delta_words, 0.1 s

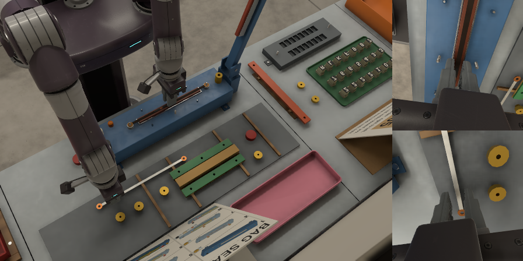R -182 938 351, -1 100 0, 55 1 -83, 22. L -37 882 631, 0 100 1, 56 1 -83, 12. Base. Camera 973, 4 86 51, 100 -5 0

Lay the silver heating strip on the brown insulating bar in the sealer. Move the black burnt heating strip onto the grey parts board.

R down 16 near 1 tipaway 0 close 6 L right 1 down 8 ccw 1 B500500500
